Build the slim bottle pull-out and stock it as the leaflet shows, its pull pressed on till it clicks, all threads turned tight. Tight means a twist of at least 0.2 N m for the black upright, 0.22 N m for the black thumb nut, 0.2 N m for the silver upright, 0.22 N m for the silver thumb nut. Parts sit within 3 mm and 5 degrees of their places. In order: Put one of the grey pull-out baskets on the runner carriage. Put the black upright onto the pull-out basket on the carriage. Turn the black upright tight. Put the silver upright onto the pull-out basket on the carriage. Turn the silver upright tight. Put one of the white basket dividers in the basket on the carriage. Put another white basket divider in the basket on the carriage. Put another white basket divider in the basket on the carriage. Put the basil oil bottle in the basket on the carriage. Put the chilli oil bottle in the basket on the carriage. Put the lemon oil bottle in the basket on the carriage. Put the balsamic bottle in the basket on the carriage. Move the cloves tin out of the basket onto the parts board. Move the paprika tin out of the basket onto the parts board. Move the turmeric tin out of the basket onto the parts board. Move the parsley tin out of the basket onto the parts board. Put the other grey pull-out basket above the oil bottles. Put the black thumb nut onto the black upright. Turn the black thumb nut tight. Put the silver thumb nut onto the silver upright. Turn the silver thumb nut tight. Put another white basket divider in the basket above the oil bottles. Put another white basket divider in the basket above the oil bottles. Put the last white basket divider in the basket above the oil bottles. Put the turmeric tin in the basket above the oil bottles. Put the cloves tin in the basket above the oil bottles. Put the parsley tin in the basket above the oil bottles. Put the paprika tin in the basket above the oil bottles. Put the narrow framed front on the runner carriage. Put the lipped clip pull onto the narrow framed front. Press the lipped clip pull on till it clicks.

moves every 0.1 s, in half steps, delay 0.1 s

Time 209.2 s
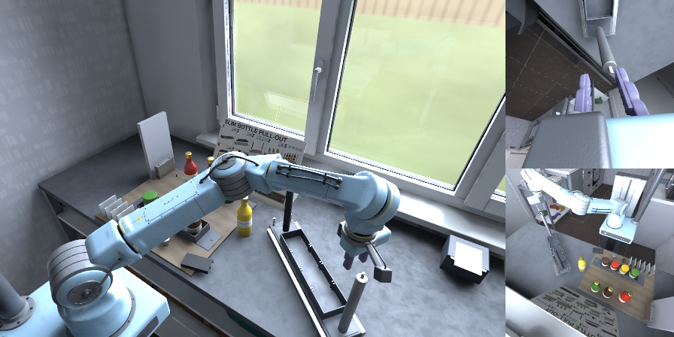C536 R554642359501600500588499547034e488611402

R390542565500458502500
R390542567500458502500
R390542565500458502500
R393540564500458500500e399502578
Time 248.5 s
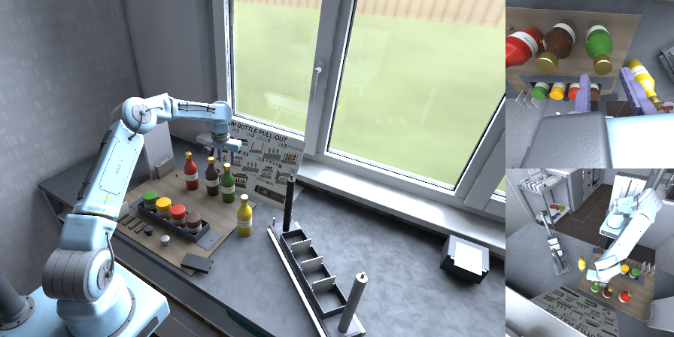C536 R472668499500600500595500470040e419594441

R502534500
R502532500
R504526498
R506518496
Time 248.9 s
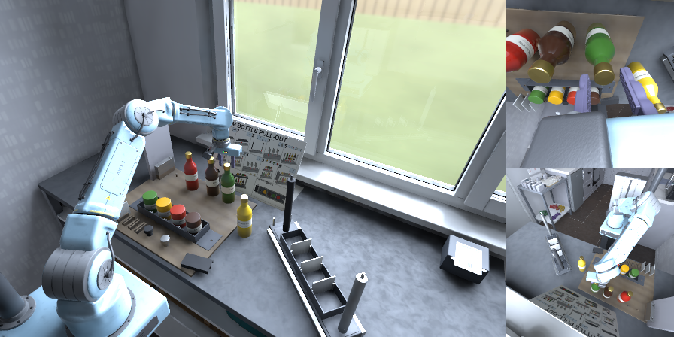C536 R472674499500600500595500470040e420597442

R506510496
hold
hold
hold
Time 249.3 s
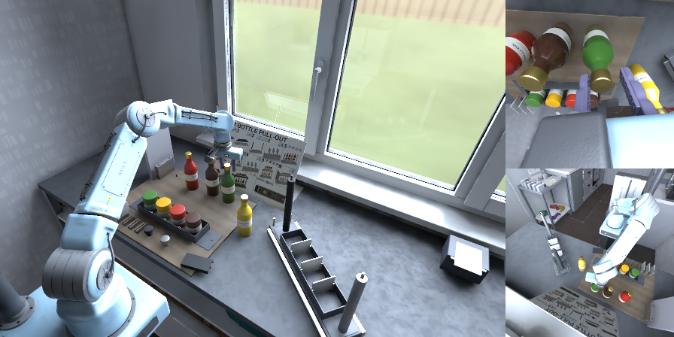C536 R473677499500600500595500470040e420598443

R500500500500500500483
hold
hold
hold
hold
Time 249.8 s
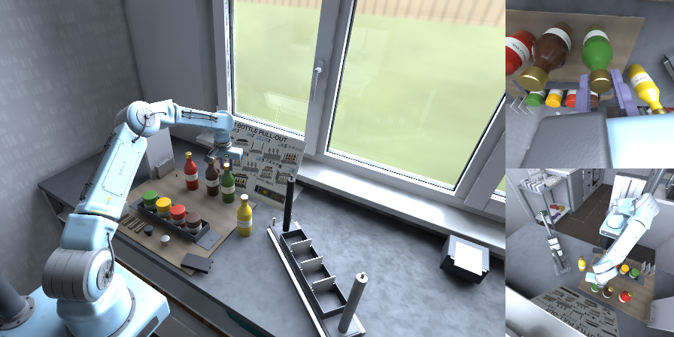C536 R473677499500600500595500470028e420598443

hold
R500490500500500500493
R500472498500500500504e494490496
R503446486e491472485
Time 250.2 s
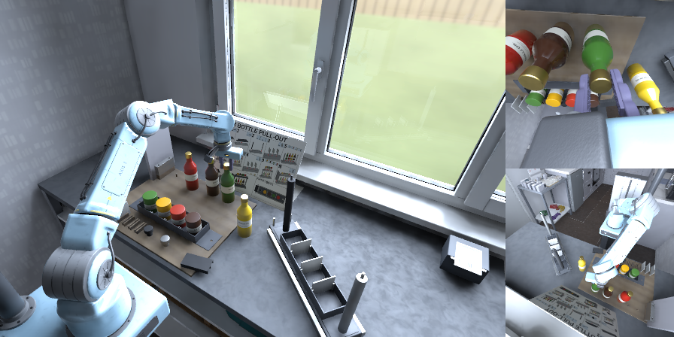C536 R473676499499600500595501470027e421597443

R504422470e490450471
R508410450502498500500
R511402433502496500500
R516402421500496500500
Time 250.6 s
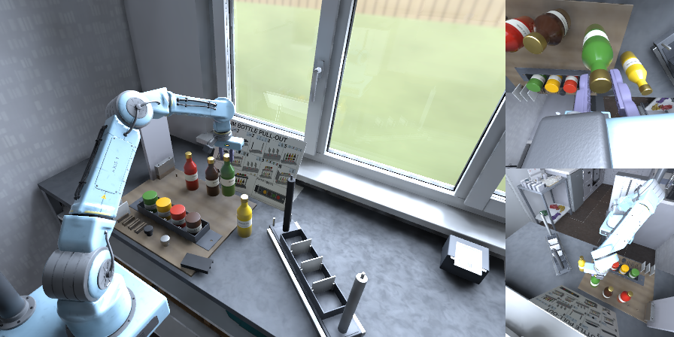C536 R475659491499600501596501471027e419587437

R523402418
R529404418500498498500e501438438
R535404417500496498500e505446440
R545422411500496500500
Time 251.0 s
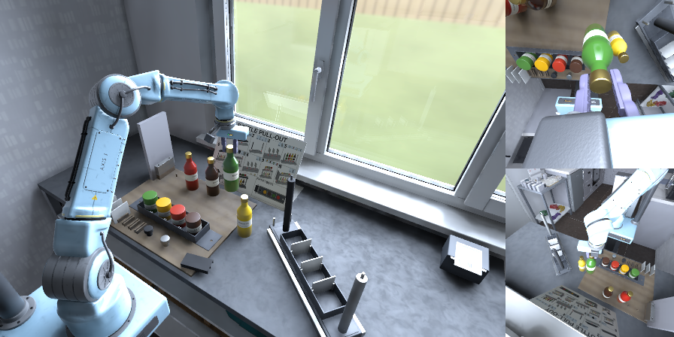C536 R480638473500600500596500473027e418572423

R560450404
R574478404500496500500
R584498406
R593518415500496500500e555506488
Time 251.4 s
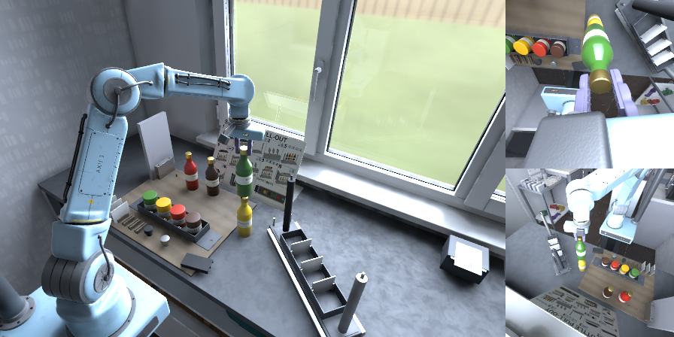C536 R494629452500600501597500476027e424564411

R596536429
R597548444498496498500
R602556450
R602556460500498500500
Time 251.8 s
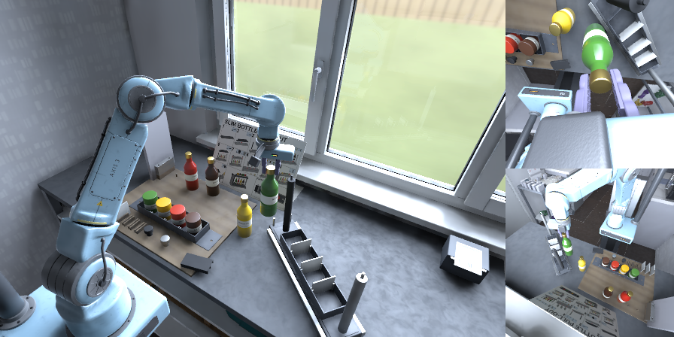C536 R516638437500600500598500479027e438567410

R597554470500498500500
R580544478500498498500e570554508
R557530487500498498500e552542506
R535516495
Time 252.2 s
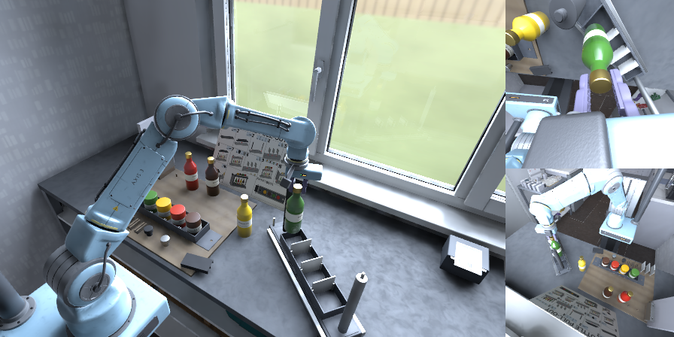C536 R535650431500600500598500480027e456579411

R514504499
hold
hold
hold
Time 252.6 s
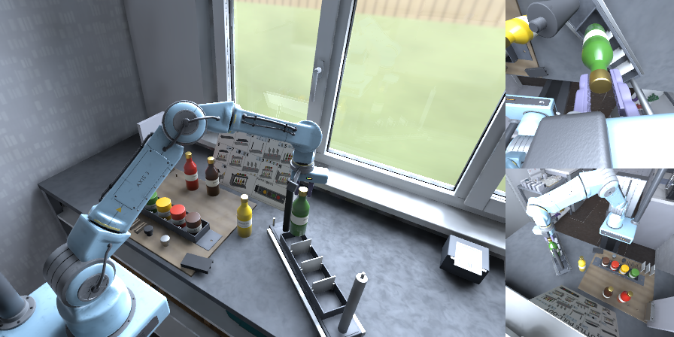C536 R538651430500600500598500480027e460582411

hold
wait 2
R498514500
R498534498
R498552498
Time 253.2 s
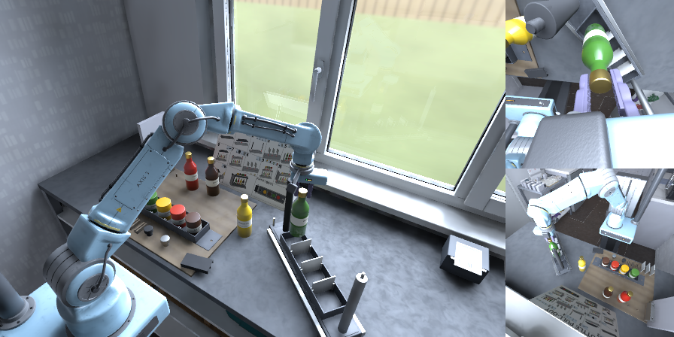C536 R538654430500600501598500480027e460582412

R500562498
R500558500
R498546500
R498530500
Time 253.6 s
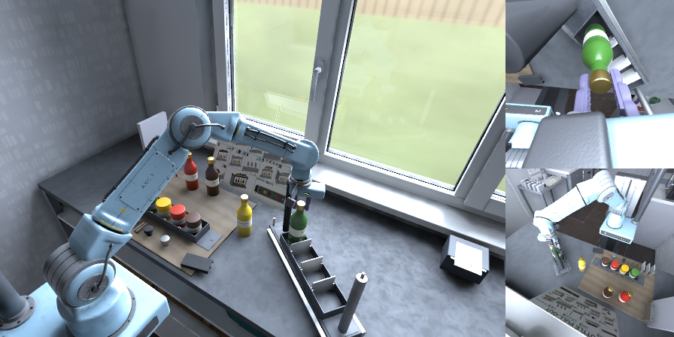C536 R538667430500600501598500480027e463586414

R500516498
R500506500
hold
hold
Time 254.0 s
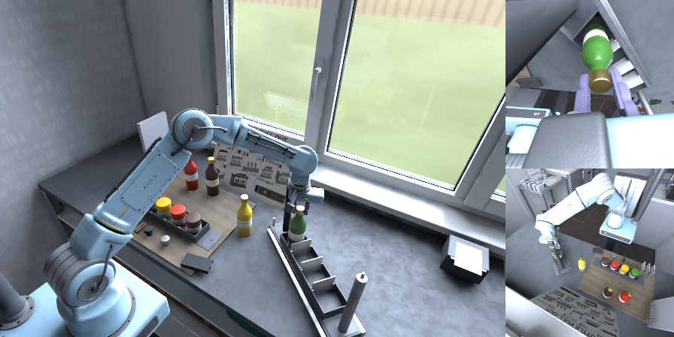C536 R538671430500600501598500480027e464588415

hold
R500500500500500500512
hold
hold
hold
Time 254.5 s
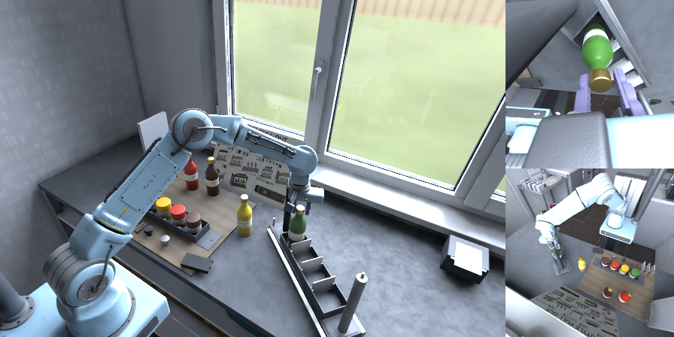C536 R538671430500600500598500480037e464588415

R500498500
R496484500e492496503
R494466502
R487440509
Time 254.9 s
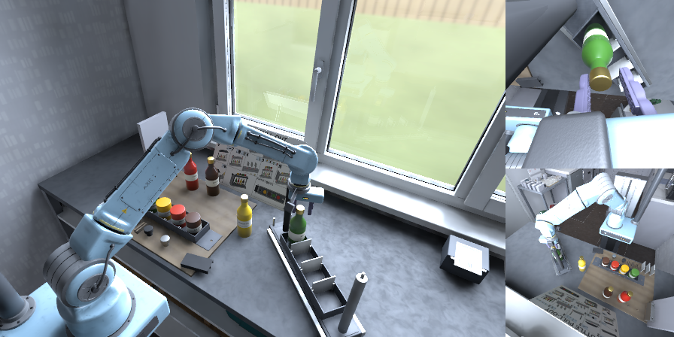C536 R538669430500600500598500480039e463588415

R481420517
R457418537
R431426557500502500500
R414442571e426464518
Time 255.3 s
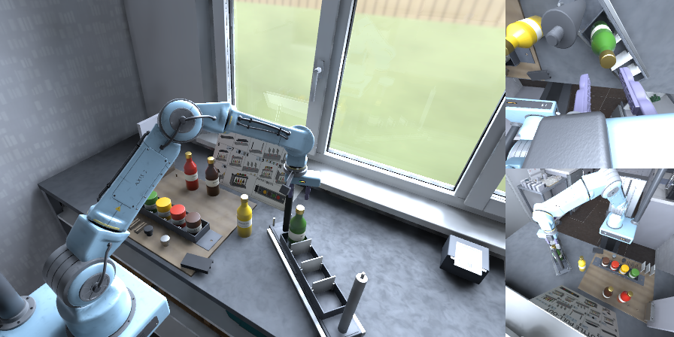C536 R532654434500600501598500480039e456581414

R412460575500502500500e428476524
R409486579500504502500e432486527
R405510579
R403524579500502500500
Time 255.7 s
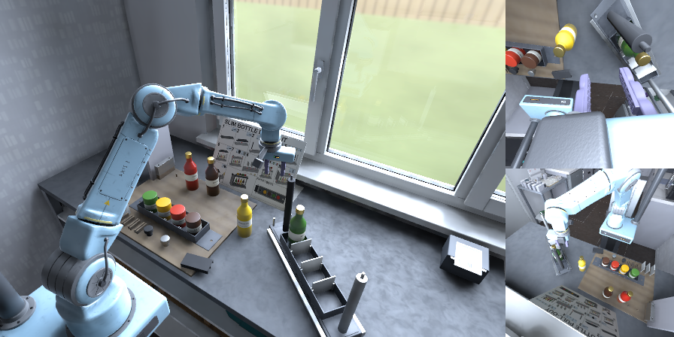C536 R513645451500600501598500478039e440575418

R403526581500502500500
R405526581500502500500e439512533
R407528579500502500500e441518535
R407528579500502500500e443520534
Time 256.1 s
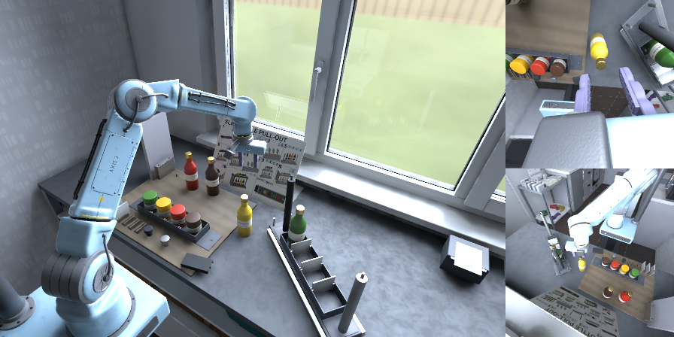C536 R494649466500600501597500477039e426575425

R405526581500504500500e445524532
R405526581e447528532
R407526579500502502500e451532532
R407526579500502502500
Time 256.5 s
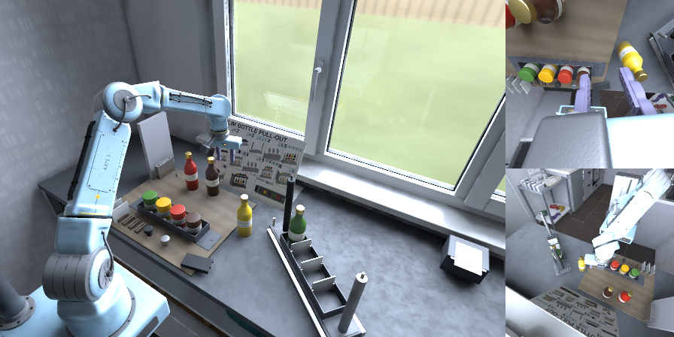C536 R470656486500600500597500474039e414581432

R407528579500502500500
R405528581500504500500
R407526579
R414524573502502500500e463552531
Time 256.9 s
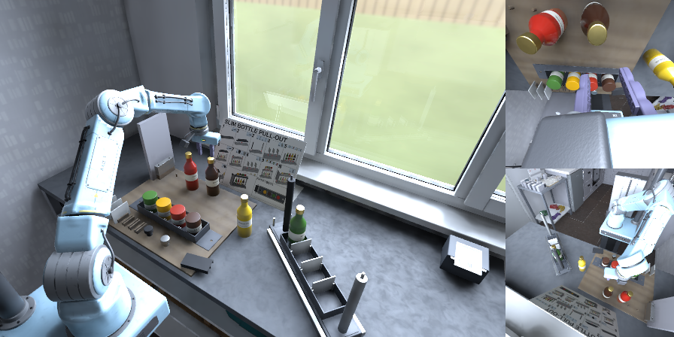C536 R449662503500600500596500472039e404589439

R420522568502502500500
R438518551
R461512535
R483504517
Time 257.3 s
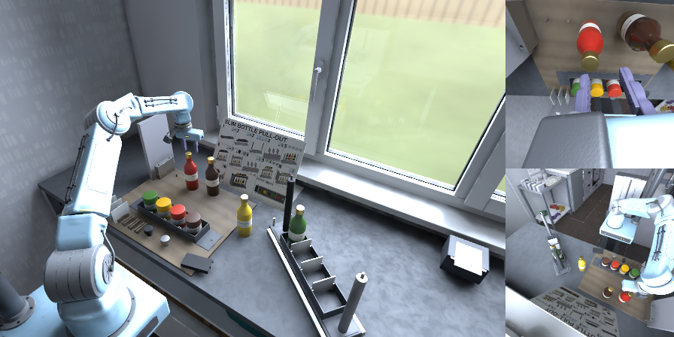C536 R432667518500600500596500471039e398600445

hold
R500500500
hold
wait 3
R500518500500502500500
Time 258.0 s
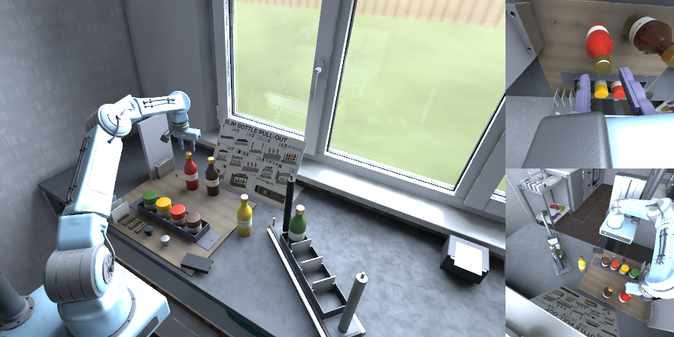C536 R429668520499600501596501471039e398602446

R500534498
R502538498
R504528498
R506520498
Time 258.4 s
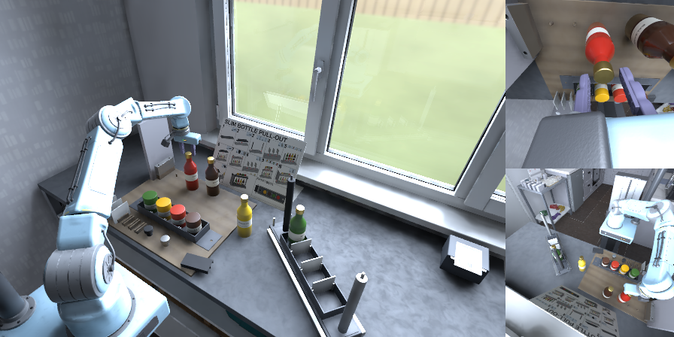C536 R430673520499600500595501470039e397604447

R506514498
hold
hold
R500500500
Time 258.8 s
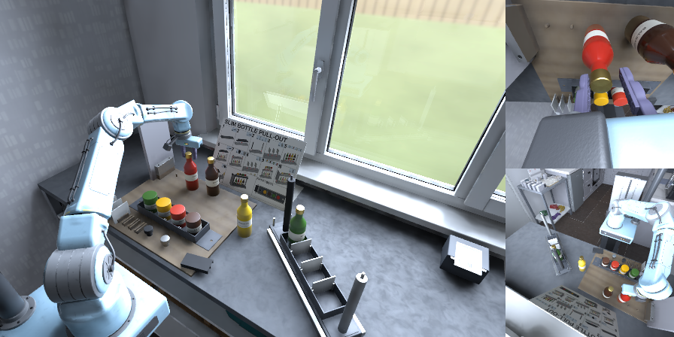C536 R431677519499600501595501470039e398605447

hold
R500500500500502500484
hold
hold
hold
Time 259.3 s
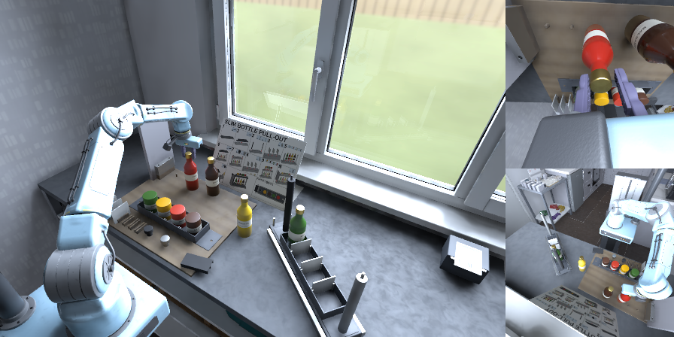C536 R431677519499600501595501469028e398605447

R500500500500498500493
hold
R500496500
R500482498
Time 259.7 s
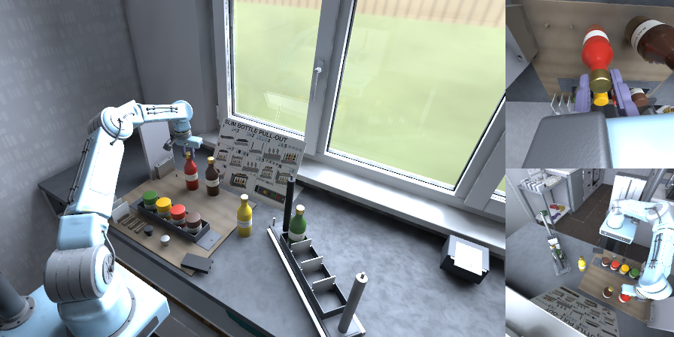C536 R431677519499600501595501470027e398605447

R499462492
R501442468
R501432440e471428460
R505440414
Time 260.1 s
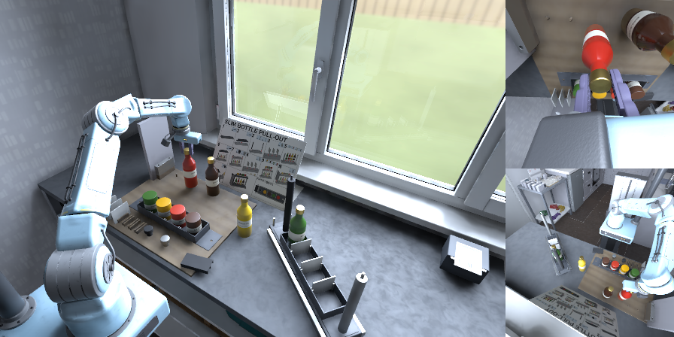C536 R431668514499600501595501470027e397599444

R508454396500498500500
R513458383
R518458377498496500500
R524464378
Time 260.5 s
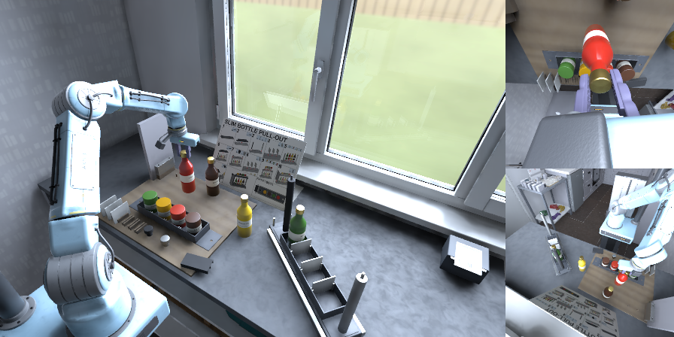C536 R433658492499600501596501471027e391580430

R530470376500498500500e504428422
R538480377500498500500e510438427
R546490377500496498500
R558494382
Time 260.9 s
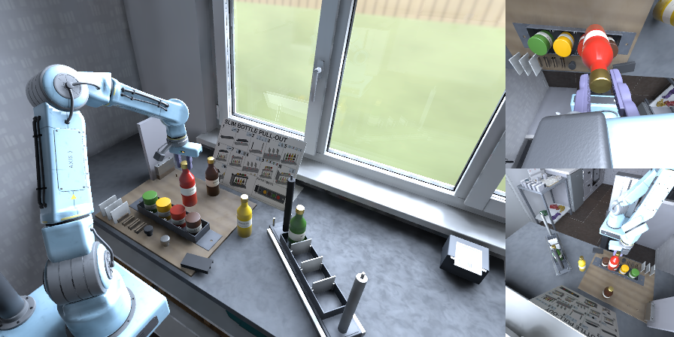C536 R441653465500600501596501473027e392564414

R565494389498498500500
R575496396
R582496402500498500500e547482468
R591496411500496500500e550490480
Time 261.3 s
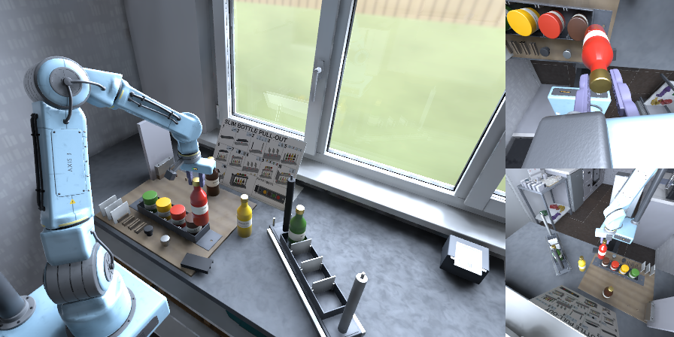C536 R454653444500600500597500474027e401555401

R599496420e557498491
R606494430e562506503
R609494439500498498500e567512511
R617496447e575520518
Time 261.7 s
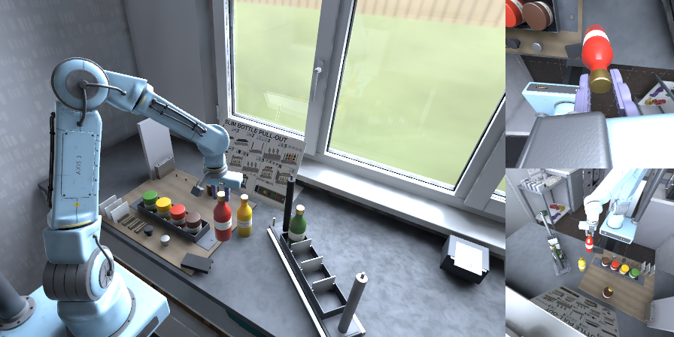C536 R479652424499600500597501476027e414555399

R622496456500498498500e582528523
R623494466e588536523
R624494474500498498500e591542519
R626496480e595548516
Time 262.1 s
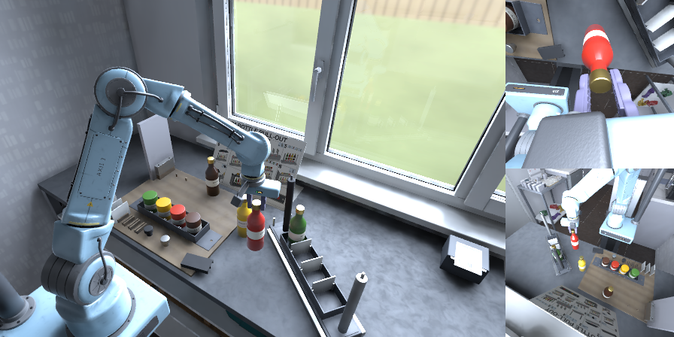C536 R506652415500600500598500478027e432561404

R630496486500498498500e597554512
R621496492
R611494497500498498500
R586494499
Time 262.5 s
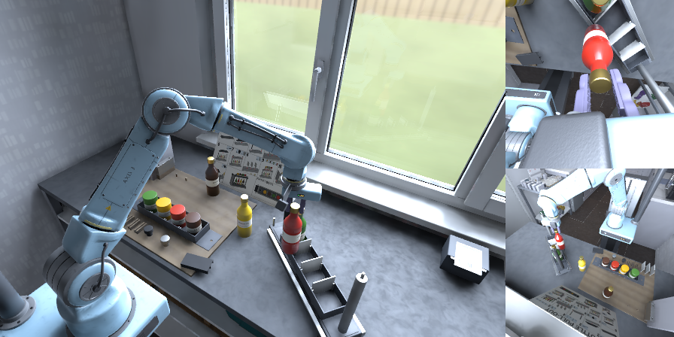C536 R533651412500600501598500480027e453572406

R562496501
R532496503
hold
hold
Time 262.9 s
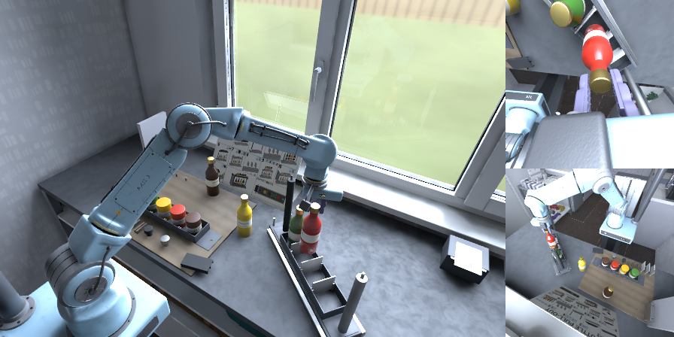C536 R544651412500600501598500480027e465580404

hold
hold
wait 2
R500514502
R498534502
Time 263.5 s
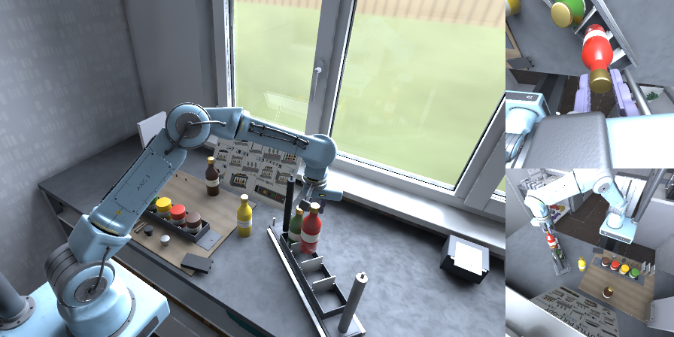C536 R544651412500600501598500480027e465580405

R498554500
R498560500e511526519
R500556498
R500544500
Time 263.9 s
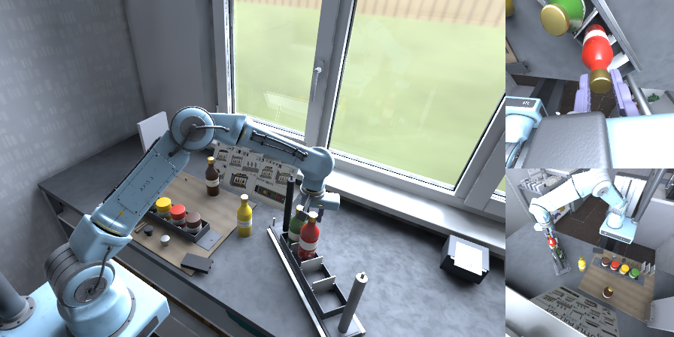C536 R544662412501600501598500480027e467584407

R498530498
R498518500
R500506500
hold
